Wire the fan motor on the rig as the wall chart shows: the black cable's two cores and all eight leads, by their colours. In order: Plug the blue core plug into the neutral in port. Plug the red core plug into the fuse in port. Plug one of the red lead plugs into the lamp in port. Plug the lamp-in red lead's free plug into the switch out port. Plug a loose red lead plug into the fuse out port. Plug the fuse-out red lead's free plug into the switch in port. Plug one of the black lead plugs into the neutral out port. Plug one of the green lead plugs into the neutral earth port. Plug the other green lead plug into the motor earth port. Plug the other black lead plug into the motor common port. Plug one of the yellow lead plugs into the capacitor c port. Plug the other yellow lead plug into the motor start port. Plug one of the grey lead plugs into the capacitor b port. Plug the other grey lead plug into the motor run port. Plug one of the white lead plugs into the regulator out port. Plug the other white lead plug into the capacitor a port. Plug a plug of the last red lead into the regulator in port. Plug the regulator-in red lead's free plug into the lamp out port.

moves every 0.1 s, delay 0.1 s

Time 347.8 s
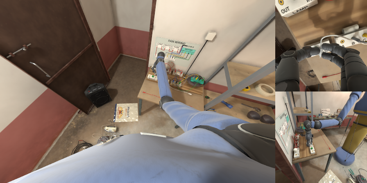C557 R560713454497600502575504434003t500486659i515510660m485512661e556662323

R499488493519476494500
R500492493522478493500
R500495493525481492500e511527448
R501497493526484492500e519525444
R501499493527485493500e525523443
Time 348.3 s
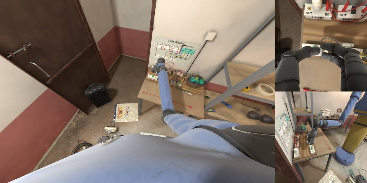C557 R560708452504590543596508474003t500486659i515510660m485512661e562678295

R500501494529487494500e529519442
R500502494530488494500e534515442
R500503494531490494500
R500505494532491495500
R500506495532493496500
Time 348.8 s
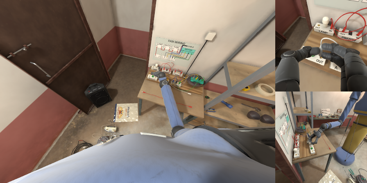C557 R560708451501557582600503497003t500486659i515510660m485512661e578685268

R501507495531494497500
R500507496530495498500
R501507496528496499500
R501507497522498500500
R501510497512499500500
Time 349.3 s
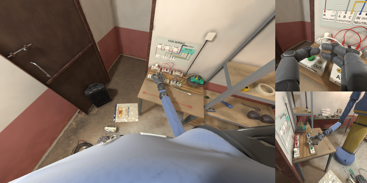C557 R560711450495513599600498505003t500486659i515510660m485512661e580686256

R500509498e502499503
hold
R499500499
hold
hold
hold
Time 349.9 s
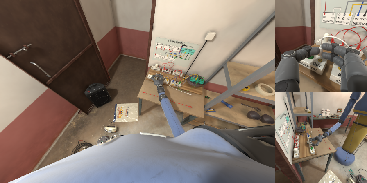C557 R560713450495509599600498506003t500486659i515510660m485512661e580686256

R499502498
R499505497
R499506499
R499504502
R499503502
R499503499
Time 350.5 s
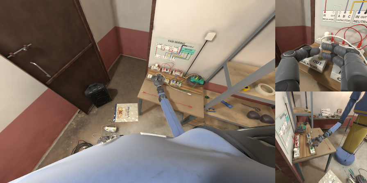C557 R560716450495509599600498506003t500486659i515510660m485512661e579686257

hold
hold
hold
hold
hold
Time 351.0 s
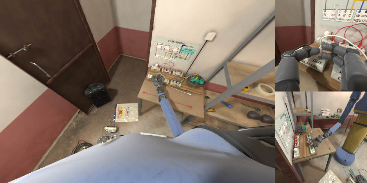C557 R560717450495509599600498506003t500486659i515510660m485512661e579686257

R499500499
hold
R499501499
R499502499
R499502498
R499502498
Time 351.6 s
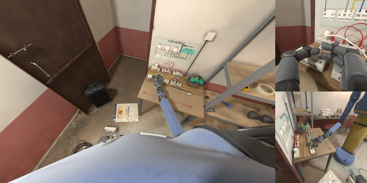C557 R560718451495509599600498506003t500486659i515510660m485512661e579686258

hold
R499500498
hold
hold
hold
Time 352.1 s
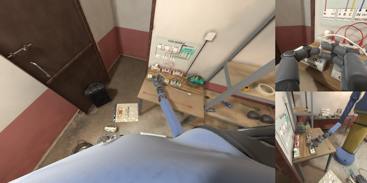C557 R560718450495509599600498506003t500486659i515510660m485512661e579686257

Rt500504498i500497499m500496498
Rt500500501i500499500m500499500
Rt500498500i500502500m500502500
Rt500497500i500503500m500503500
Rt500496500i500504500m500504500
Rt500495500i500507500m500506500
Ri500508499m500504499
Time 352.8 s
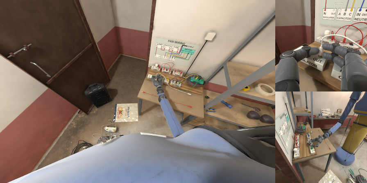C557 R560719450495509599600498506009t500483659i515513660m485515661e579686257

Rt500498499i500507500
Rt500500499i500503500
Ri500500501
R500494501i500499500
R499488503
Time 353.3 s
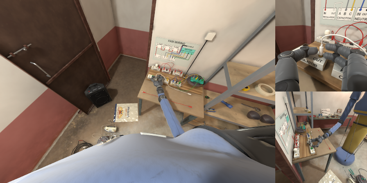C557 R560719450495509599600498506017t500480658i515520660m485519660e579686257

R499487504i500499500
hold
hold
hold
hold
hold
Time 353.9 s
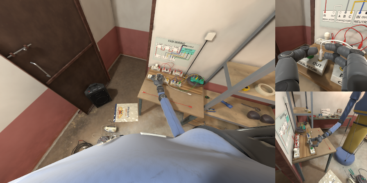C557 R560716451495509599600498506017t500480658i515519660m485519660e579686258

hold
Rt500505500i500495500m500495500
hold
Ri500495500m500495500
Rt500503500i500495500m500495500
Rt500498500i500495500m500500499
Ri500495500
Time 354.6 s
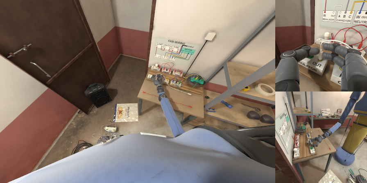C557 R560716451495509599600498506006t500484659i515512660m485514661e579686258

Ri500495500m500501499
Rt500504499i500498499m500496499
Rt500505498i500499498m500496499
R499499500t500505498i500499498m500496499
R499502500t500503499i500499499
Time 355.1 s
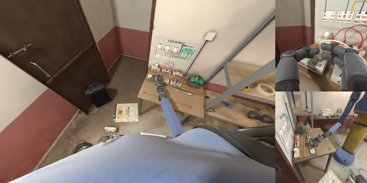C557 R560716451495509599600498506004t500484658i515509659m485513660e579686258

R499506499
R499509499
R499510499
R499509499
hold
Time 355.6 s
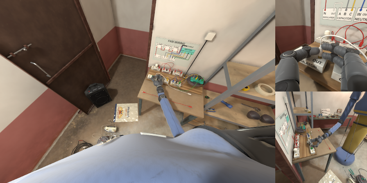C557 R560719452495509599600498506004t500485658i515510659m485512659e578686259

R499501500
R499496500
R499494500
hold
R498495501501500500500
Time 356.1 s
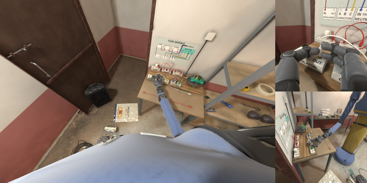C557 R560718451495509599600498506004t500485658i515510659m485512659e578686258

R498495500
hold
R499496501
hold
hold
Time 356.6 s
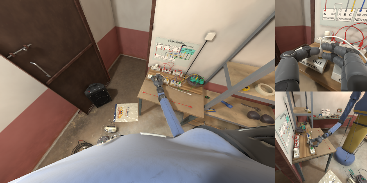C557 R560718451495509599600498506003t500485658i515509659m485512659e578686258

hold
R499497500
R500497499
hold
hold
hold
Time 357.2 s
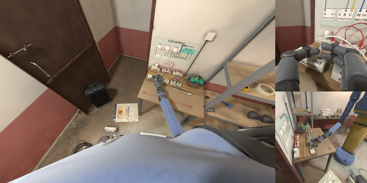C557 R560718451495509599600498506003t500485658i515509659m485512659e578686258

Rt500501500i500499500m500499500
Rt500501500i500499500m500500501
R499498500t500498500i500502500m500502500
Rt500497500i500503500m500503500
Rt500495500i500505500m500504500
Rt500495500i500507500m500505500
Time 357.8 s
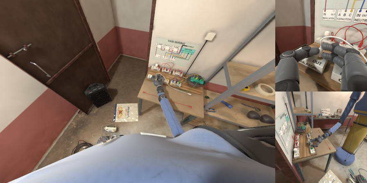C557 R560718451495509599600498506008t500483658i515512660m485515660e578686258

Rt500498500i500506500m500503500
Rm500502500
hold
hold
R499496499
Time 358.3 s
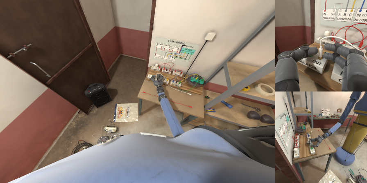C557 R560718451495509599600498506016t500480658i515518660m485518660e578686258

R499491499
R499490499e506499501
hold
hold
hold
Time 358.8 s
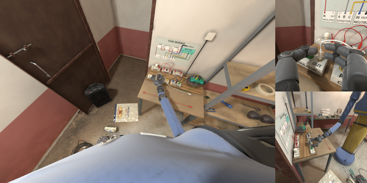C557 R560715451495509599600498506016t500480658i515518660m485518660e580686258

R499498499
hold
hold
hold
R499498499
R499497499
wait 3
Rt500506500i500495500m500495500
hold
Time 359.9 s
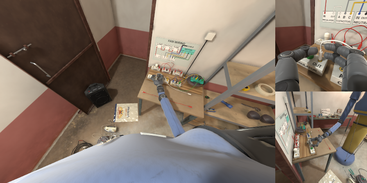C557 R560715451495509599600498506016t500480658i515518660m485518660e580686258

Rt500505500m500495500
Rt500503500i500495500m500495500
Rt500500501m500498500
Rt500498500i500495500m500501500
Ri500495500
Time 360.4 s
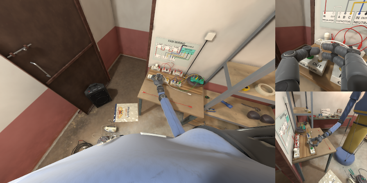C557 R560715451495509599600498506004t500485659i515511660m485513661e580686258

Rt500504498i500498499m500496498
Rt500511494i500495496m500491495
Rt500516491i500491494m500486493
Rt500512493i500493496m500489495
R499499499t500512493m500488495
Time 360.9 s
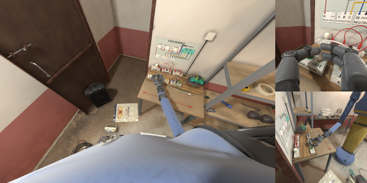C557 R560715451495509599600498506000t500487658i515505658m485513659e580686258

R500500499t500513492i500494496m500487494
R500502498i500493496
R499503498t500516490i500491495m500485493
R498503499t500518488i500490494m500483492
R498503501t500520486i500488493m500481490
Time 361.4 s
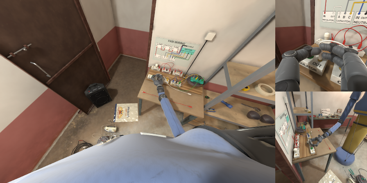C557 R560715451495508599600498506000t500488659i515505658m485513660e579686258

R499503502t500521485i500487492m500479489
R501504501t500521484i500487491
R502504499
R501506499m500479489
R500509499
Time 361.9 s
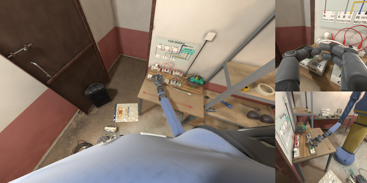C557 R561715452495508599600498506000t500489659i515504658m485512660e580686259

R499513498
R499516498
R499516498
hold
R499509499
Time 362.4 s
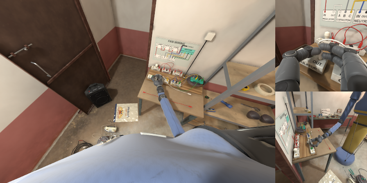C557 R561717452495508600600498506000t500489658i515504658m485512660e579686260

R499502500
R499499500
hold
hold
R500499500
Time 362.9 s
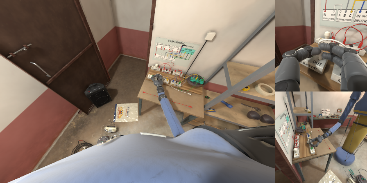C557 R560717451494509599600498506000t500489658i515504658m485512660e579686258

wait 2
Rt500518486i500490493m500482490
Rt500507494i500500498m500492495
Rt500494499i500513502m500504499
Rt500489500i500517502m500509500
Rt500489501i500516503m500510501
Rt500492501i500508501m500507501
Rt500498500m500502500
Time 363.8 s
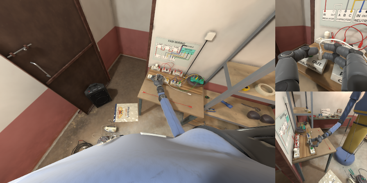C557 R561717451495509599600498506020t500478658i515520660m485521660e579686258

hold
R499497496t500501500m500499500
R499496490
R500494482
R501491474
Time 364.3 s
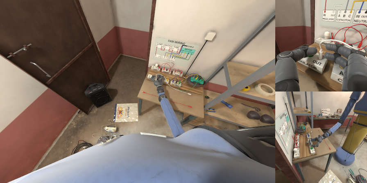C557 R560716449495509599600498506021t500477658i515521660m485521660e579687254

R503484472i500499500e511500474
R506479473
R511475476497503494500
R517475476492507482500
R522477476487509475500
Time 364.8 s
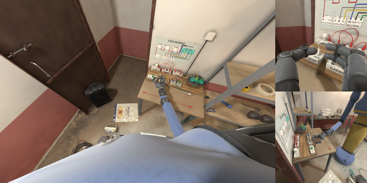C557 R564707435498513599600492503021t500477658i515521660m485521660e584686240

R527480475484509473500
R532482475482508473500e512497496
R538484475481507474500e516496501
R545487475479506476500e521495506
R549490474476504477500e526493510
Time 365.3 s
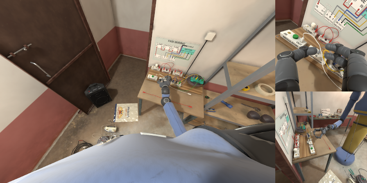C557 R582699422523537590585447500021t500477658i515520660m485521660e592684237

R553493474475502479500e533490514
R556496475474500482500e541486516
R557499476474499485500
R558502477473497487500
R558505479473495490500
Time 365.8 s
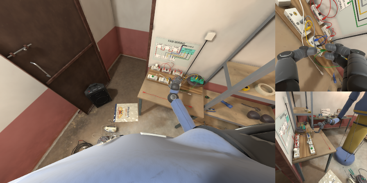C557 R610698408539563567564429529021t500477658i515520660m485521660e613677242

R558507480473493493500
R554511481474492497500
R547514483477492500500
R540516486479492502500
R538520488480490504500
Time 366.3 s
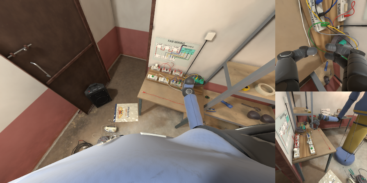C557 R638705397536584540552446566021t500477658i515520660m485521660e596683247

R537526489481488507500
R533530490482487509500
R524531494486488509500
R515529496490491507500
R506523498
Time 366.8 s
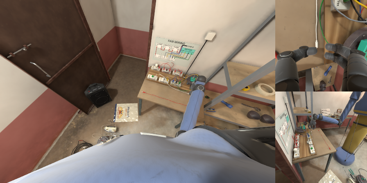C557 R654721391517597518541476588021t500477658i515520660m485521660e578684269

R502513498
R500505499
R499500499500500500500
hold
R499498500
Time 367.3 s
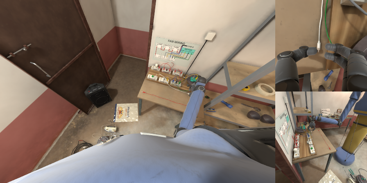C557 R655726391515598516539479590021t500477658i515520660m485521660e579684270

hold
hold
hold
R499505499t500501500m500499500
R499511499t500505498i500496498m500496498
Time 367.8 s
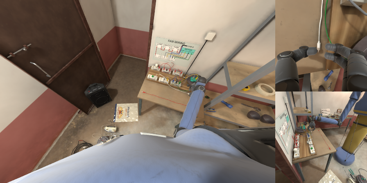C557 R655727391515598516539479590020t500478658i515520660m485521660e579684270

R499513499t500503500i500497500m500497500
R500511499t500505498i500496499m500496499
R500509499t500511494i500490496m500490496
R499506499t500501500i500499500m500499500
Rt500505498i500494498m500495498
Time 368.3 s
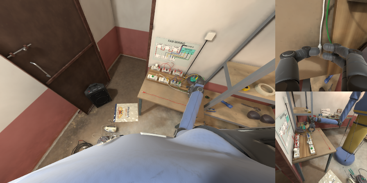C557 R655734391515598516539480590003t500487654i515513657m485513657e579684269

R499500498t500494504i500505503m500504503
R499499498500499500500t500494504i500505503
R499499499i500506503
Rt500495504i500504502
Rt500496504
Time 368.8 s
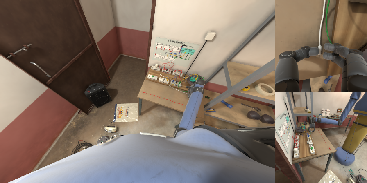C557 R655733391514598516538480590011t500483656i515517660m485516660e579684269

Rt500496504i500502501
Rt500500501
Rt500502499
hold
hold
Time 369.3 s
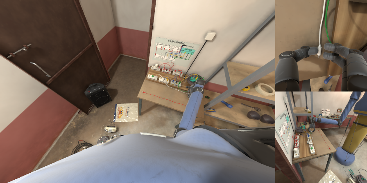C557 R655734391514598516538479590013t500481659i515517660m485516660e579685269

R499499497496501501500i500501501
R498498494493501503500
R497498493491501504500
R496499493490501504500
R497500493490501504500i500499500
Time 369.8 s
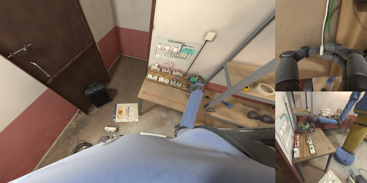C557 R654734389510599505540491591013t500482659i515519661m485516660e582683273

R497502493491500503500
R498502495495500502500i500498500
Ri500498500
hold
R498499500499500500500
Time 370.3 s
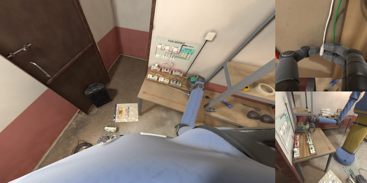C557 R654734387507600498541499591012t500482659i515516660m485516660e583682275

hold
hold
hold
Rt500505499i500495500m500495500
hold
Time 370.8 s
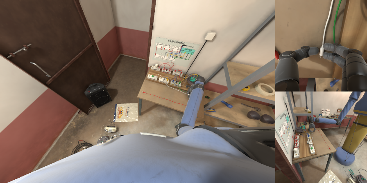C557 R653735387507600498541500591010t500483659i515515660m485516660e584682275

Rt500505500i500495500m500495500
Rt500504500i500495500m500495500
Rt500501499i500498499m500498499
Rt500504497i500496497m500495497
Rt500508495i500493496m500492496
